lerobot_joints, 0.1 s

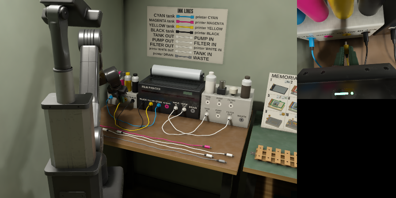R joints -1 44 83 -24 27 45, 703 -87 61, 46 -18 -87, -41 -91 -4, 11. Torso joints 365. Camera -968 -224 737, 93 -1 -37, -1 -100 0
{"j1.pos": -1.2, "j2.pos": 43.9, "j3.pos": 82.7, "j4.pos": -23.7, "j5.pos": 27.5, "j6.pos": 44.7, "grip.pos": 10, "t1.pos": 365.0}

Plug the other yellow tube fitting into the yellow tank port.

{"j1.pos": -1.0, "j2.pos": 44.0, "j3.pos": 82.7, "j4.pos": -23.9, "j5.pos": 26.9, "j6.pos": 44.8, "grip.pos": 0, "t1.pos": 365.0}
